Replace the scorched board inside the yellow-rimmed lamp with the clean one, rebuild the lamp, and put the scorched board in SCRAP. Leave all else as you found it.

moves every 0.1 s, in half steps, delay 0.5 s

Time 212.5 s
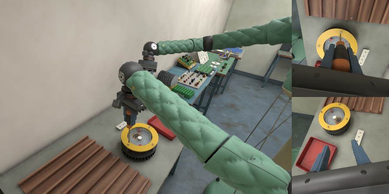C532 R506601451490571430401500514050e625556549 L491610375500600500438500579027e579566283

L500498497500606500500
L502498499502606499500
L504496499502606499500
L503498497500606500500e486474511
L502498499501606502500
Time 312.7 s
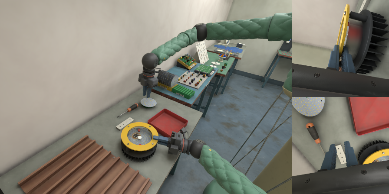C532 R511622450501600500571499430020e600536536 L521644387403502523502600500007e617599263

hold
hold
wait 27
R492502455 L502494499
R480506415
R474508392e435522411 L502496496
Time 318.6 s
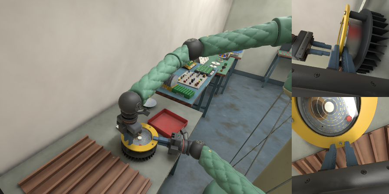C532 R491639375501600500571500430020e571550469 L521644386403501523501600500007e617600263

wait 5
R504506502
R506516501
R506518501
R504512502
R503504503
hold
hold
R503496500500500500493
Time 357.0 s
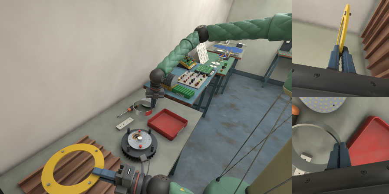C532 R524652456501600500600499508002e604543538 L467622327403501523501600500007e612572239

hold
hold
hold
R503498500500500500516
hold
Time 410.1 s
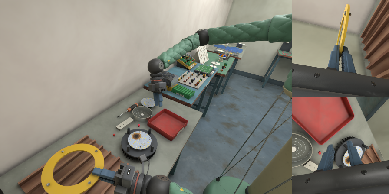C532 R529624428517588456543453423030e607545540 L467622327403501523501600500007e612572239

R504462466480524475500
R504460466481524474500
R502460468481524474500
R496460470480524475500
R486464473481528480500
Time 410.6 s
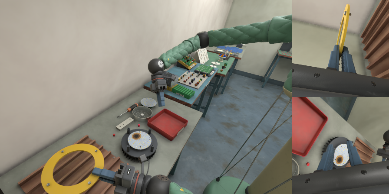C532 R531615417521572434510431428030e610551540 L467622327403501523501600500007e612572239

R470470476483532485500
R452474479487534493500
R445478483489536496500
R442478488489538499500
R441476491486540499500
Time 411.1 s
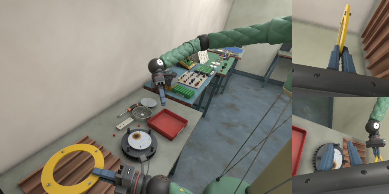C532 R531606409520557420481422440030e611554539 L467622327403501523501600500007e612572239

R442474495484538500500
R440470499483538498500
R441468504483538498500
R444468507482536499500
R446466510482534499500
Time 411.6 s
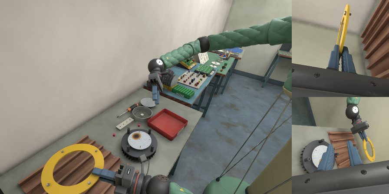C532 R517600403495544410458418462030e612557539 L467622327403501523501600500007e612572239

R446466513480534498500
R449464516479534499500
R451462522477536500500
R453462525477534500500
R456460528477532500500
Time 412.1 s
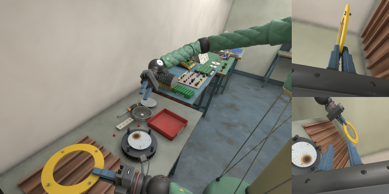C532 R501593404465531411448415491030e613559538 L467622327403501523501600500007e612572239

R458460531474532500500
R461460534474532503500
R466464535474532503500
R476468530478530502497
R501498507494532502497e485500484
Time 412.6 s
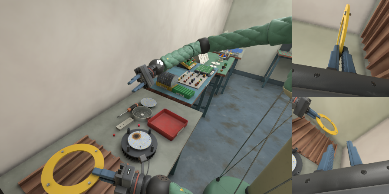C532 R487584409440514421449417524030e612559538 L467622327403501523501600500007e612572239

R528532480510534502500
R545556463520534499500
R550562460524532498500
R550564460526532497500
R550564460526532497496e462520446
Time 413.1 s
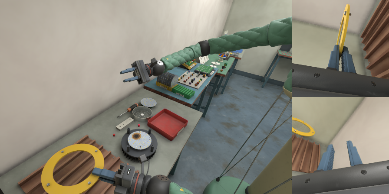C532 R478576417420499440461425553027e613562537 L467622327403501523501600500007e612572239

R551562461526532497500e462530438
R553562460526532497500e465540431
R554562462526532497500e470550424
R553560460524532498497e473554419
R553560460524530498500e476556414
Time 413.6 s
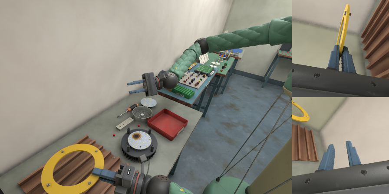C532 R489592408406509466475415547023e606561530 L467622326403501523501600500007e612572239

R555562460526530497500e480558408
R555560463526532497500e483560403
R557560462526532497497e487560398
R554558462524532498500e491558397
R552562463523530497500e497556397
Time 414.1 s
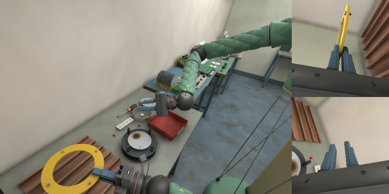C532 R502609397401515497485406531020e599573512 L467622326403501523501600500007e612572239

R543576470519526498500e506554405
R527580483514518499500e511546424
R513556494
R506520501
R503498503500502500500
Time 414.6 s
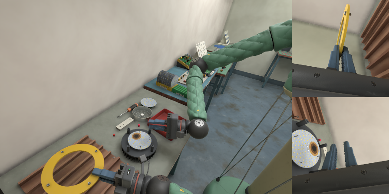C532 R516625386405515528488401512017e597587488 L467622326403501523501600500007e611572239

hold
R502496499500500500500
hold
R501496502
R503500503
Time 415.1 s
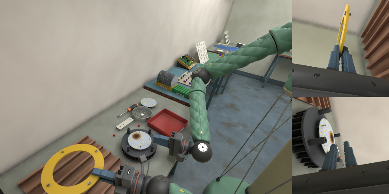C532 R521639383409513539488401505017e599594479 L467622326403501523501600500007e611572239

R501522504
R498542504
R495548504
R491538505
R488524510e499502486
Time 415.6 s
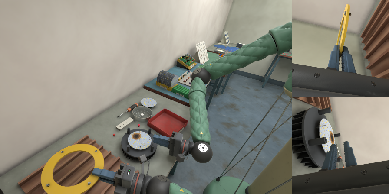C532 R521639383409513539488401505017e599594479 L467622326403501523501600500007e611572239

R485508510
R483498511
R482498512
hold
hold
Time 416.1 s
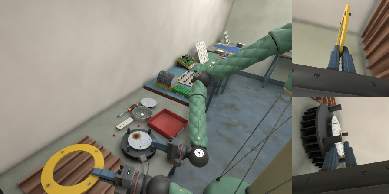C532 R519649383409512539489401505017e601597476 L467622326403501523501600500007e611572239

R500498503500500500483
hold
R500498503
hold
hold
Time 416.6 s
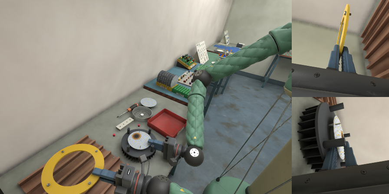C532 R516650385409513539488401505017e601596476 L467622326403501523501600500007e611572240

hold
hold
hold
hold
hold
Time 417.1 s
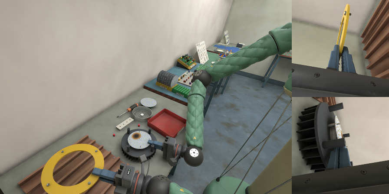C532 R515650385409511539490401504001e601596476 L467622326403501523501600500007e611572240

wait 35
R501494502
R500488503
R500482503
R500480503
R500474503
R500470503
R501466502e487486500
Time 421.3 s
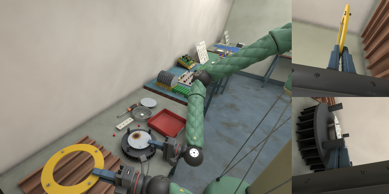C532 R515649385409512539489401504000e600596476 L467622326403501523501600500007e611572240

R504464502
R507438505
R511414514499498498500e484470531
R531428542497494490500e497466567
R551464569496490483500e520474595
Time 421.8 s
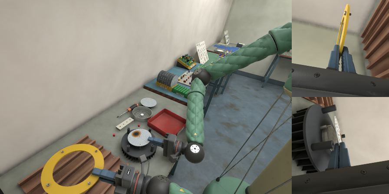C532 R515643385409513539488401505000e599594479 L467622326403501523501600500007e611572240

R564488585494488479500e537480606
R566494588494488479500e543478607
R568500587492490478500e547474606
R568502587492488478500e549468605
R568500587492488478500e553462604
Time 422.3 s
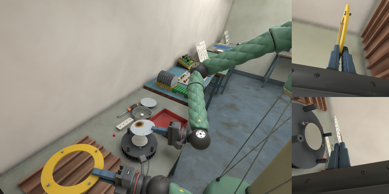C532 R521629393409520535481402506000e599587493 L467622326403501523501600500007e611572239

R566500585495488478500e558460600
R565500584495490478500e560456596
R564508582494490479500e562454589
R553534568493492482500e554470567
R536562548496494488500e540492537
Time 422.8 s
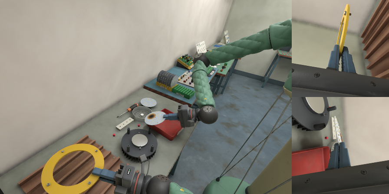C532 R538629416412541523460409509000e612579523 L467622326403501523501600500007e612572239

R519564523
R506548508
R503542497
R502536499
R503530500
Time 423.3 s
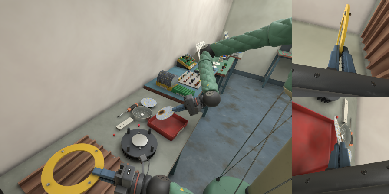C532 R552636433418556514445417509000e627571543 L467621327403501523501600500007e612572239

R504524502
R503512500500498500500
hold
hold
hold
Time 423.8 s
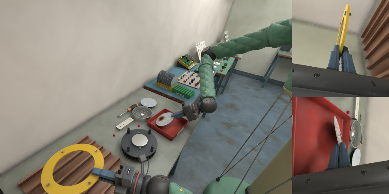C532 R552647435418556514445417509000e629574542 L467622327403501523501600500007e611572240

hold
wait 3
R501498502499500498532
hold
hold
hold
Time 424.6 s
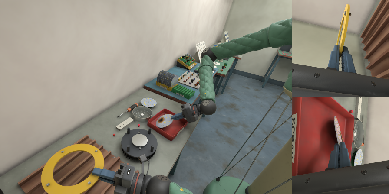C532 R552649434418556513445417509000e630576541 L467622327403501523501600500007e611572240

R503498500500500497500e488496494
R506508501498500488500e485492494
R507520499497500477500
R507528499495500471500
R509530498495500471500
R510530500496500473500
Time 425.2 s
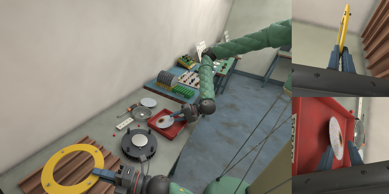C532 R552650435419556513444417509032e630575541 L467622327403501523501600500007e611572239

R510528500494500474500
R510518500495500475500
R513508500495500475500
R514502499495500475500e479482496
R514502499495500478500
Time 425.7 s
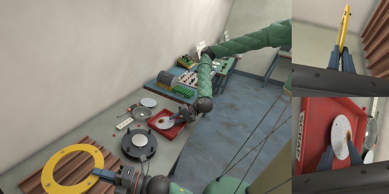C532 R554656434432573511428432512032e627573541 L467622327403501523501600500007e611572240

R509500498499500486500
hold
hold
R503496500
hold
